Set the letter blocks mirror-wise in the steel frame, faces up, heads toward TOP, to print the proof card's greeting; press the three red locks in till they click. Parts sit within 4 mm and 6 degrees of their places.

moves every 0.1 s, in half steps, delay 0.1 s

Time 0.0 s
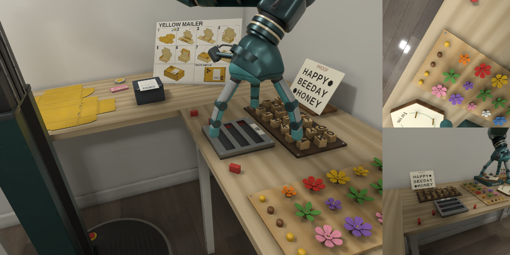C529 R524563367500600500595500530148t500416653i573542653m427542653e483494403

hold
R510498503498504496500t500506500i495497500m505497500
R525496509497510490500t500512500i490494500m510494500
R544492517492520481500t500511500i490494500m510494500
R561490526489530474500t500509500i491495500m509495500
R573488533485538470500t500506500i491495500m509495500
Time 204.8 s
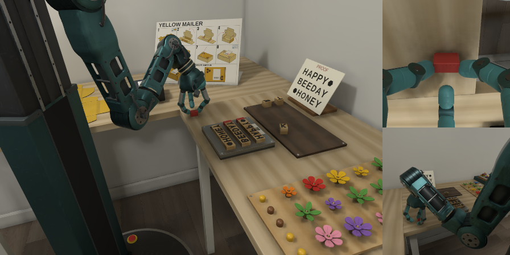C529 R493607481497598518407490535027t500477652i520512652m484509651e448582429

R500482502
R500468500500500498500
R501458496501498496500
R511458478501496494500
R523466454501496494500
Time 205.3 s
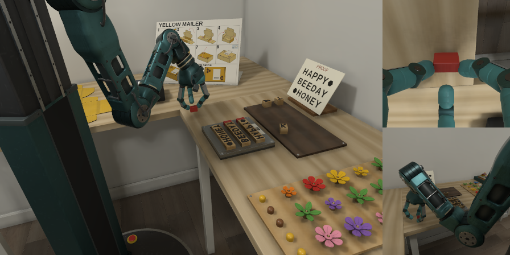C529 R493600481499598519406492534027t500477652i521512653m484509651e449581431

R532480431501496494500
R539492418502494492500
R541500415502494492500
R541500417502494492500
R534502428502494492500
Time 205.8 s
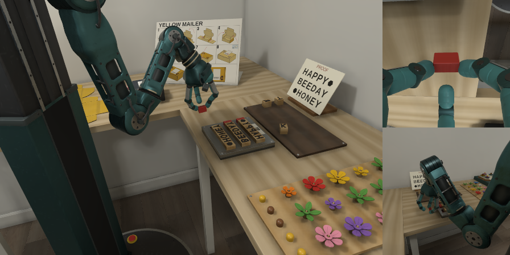C529 R502597462503598521405497530027t500477652i521512653m484509651e447583420

R529504441500494492500
R520508455500496492500
R513510470
R507508485501498496500
hold
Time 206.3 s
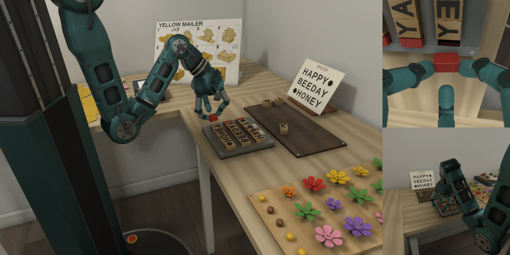C529 R508598450508597522403502526027t500477652i521512653m484509651e442584415

R500500500
hold
R500502500
R501512496
R502520492500502502500
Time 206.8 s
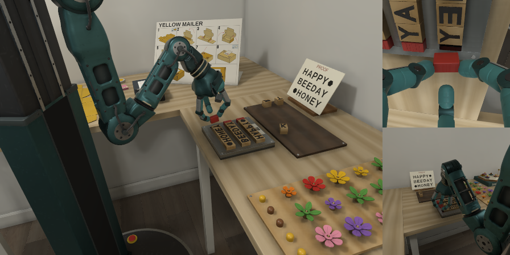C529 R508599450508597522403503525027t500477652i521512653m484509651e441584415

R502518490
R502510492
R501506496
R500506498
R497506497t500503499m499501500
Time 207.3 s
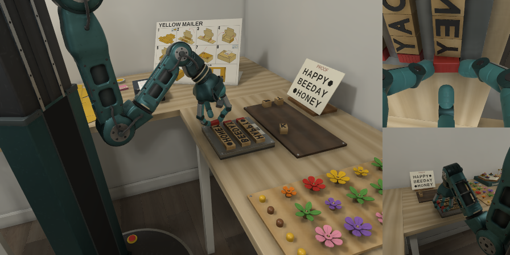C529 R509602448508597522403502526027t500477652i520512653m484509651e440584414

hold
R498504500499500506500
R502506500495500511500
R506508501494500517500
R508508502495500521500i496498499
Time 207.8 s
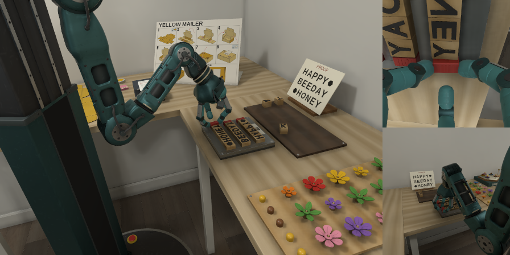C529 R508604448501598520404496526028t500476653i520512652m483510651e443584415

R505506503497500516500t500501500i499499500
Rt500499500i501500500
R497500503t500498500m499501500
R497498505i502501499m498501500
R499496506t500498500m497502500
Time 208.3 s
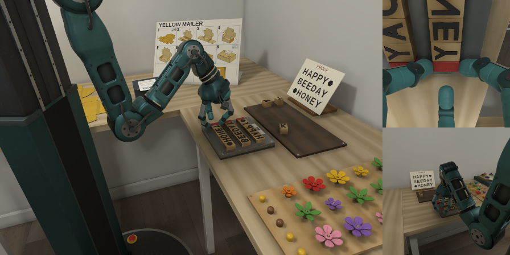C529 R508604449495598518404490526031t500474653i521512653m482510651e447584417

R499494504t500497500i502501500m497502500
R500490502t500498499i502501500m497502500
R500484500t500499500m497502501
R500480498
R501480496m498501501
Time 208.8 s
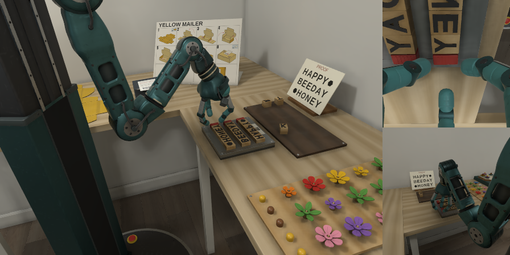C529 R508601449495598518404490526037t500472653i524514652m478513651e449583418

R500486498m498501501
hold
R500500500
hold
R498500500
R490500498498500502500
R479502495493500505500
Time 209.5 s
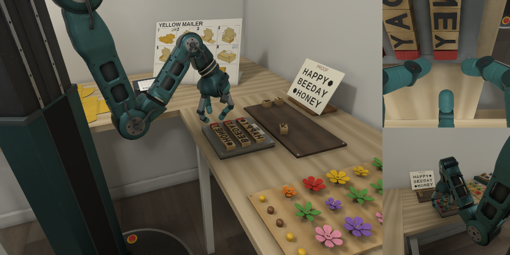C529 R508600449495598518404490526039t500472653i524514652m476514652e450583419

R473502494491498504500
R474502496491498504500
R484506498
R494510499
R500514498
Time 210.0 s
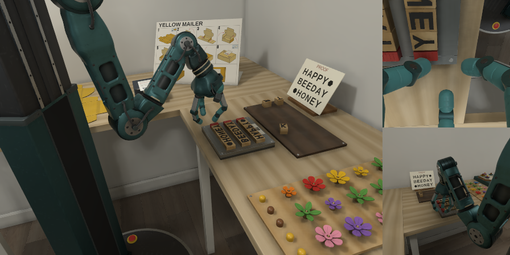C529 R503601448492599512404489526039t500472653i524514652m476514652e447583418

R500516500
R500518500
R498522502
R496528501
R496532501t500495502
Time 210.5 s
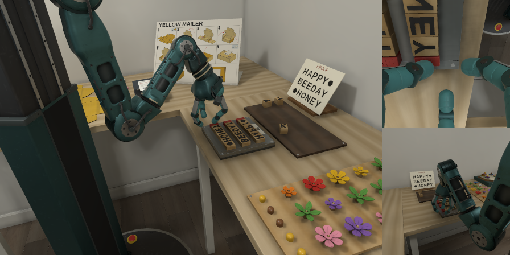C529 R504603448494599512404491526036t500476650i524514652m476514652e446584417

Rt500494503
R491528502t500492504
Rt500491505
Rt500489506
hold
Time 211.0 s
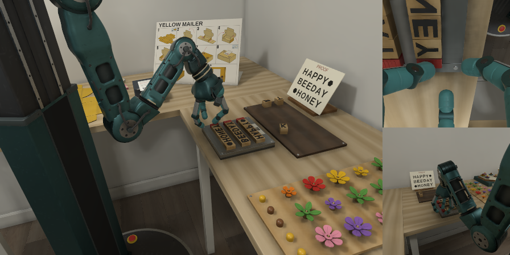C529 R504603448496599512404493526035t500477649i524514652m476514652e445584417

Rt500488507
R491526502t500487507
R491512502t500486507
R493496503t500482506i503502500m497502500
R502476502t500478504i506503500m494504500
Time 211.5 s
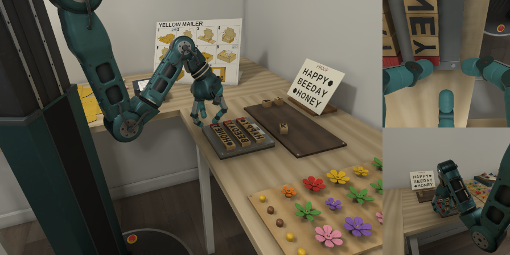C529 R503602448494599512404491526040t500472654i524514652m476514652e446584418

R514454503t500480502
R529452506t500496499
R541462511t500508497
R541482511t500511497
R535494510t500508498
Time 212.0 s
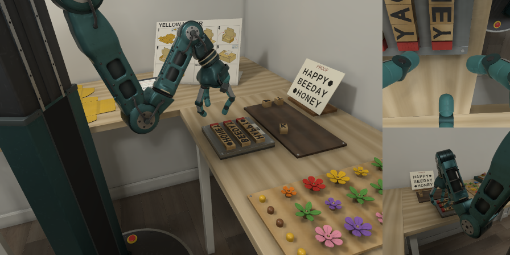C529 R510593450491599512404488526054t500462654i530517652m470517652e458581424

R519500506
R506500501
hold
hold
hold
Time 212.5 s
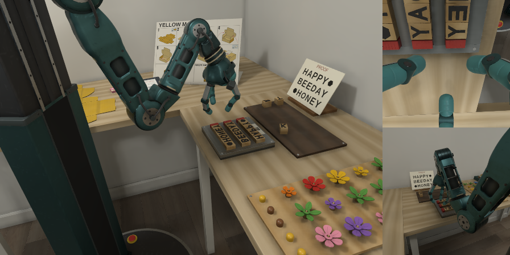C529 R512593450491599512404488526052t500465653i530517652m470517652e460580425

hold
hold
hold
R500500500
hold
hold
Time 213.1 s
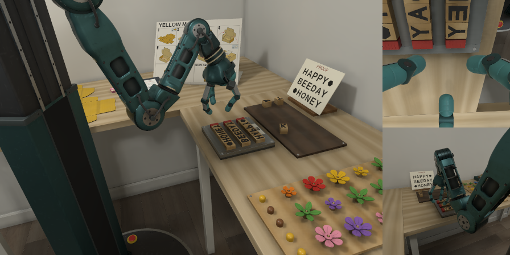C529 R513593450491599512404488526052t500465653i530517652m470517652e460580425

hold
hold
hold
hold
hold
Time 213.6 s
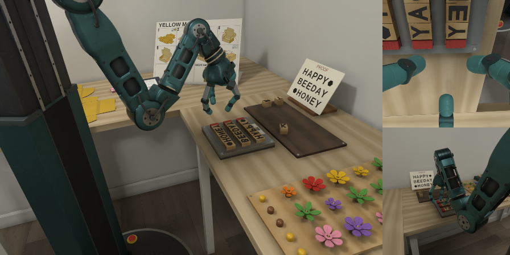C529 R513593450491599512404488526052t500465653i530517652m470517652e460580425

done
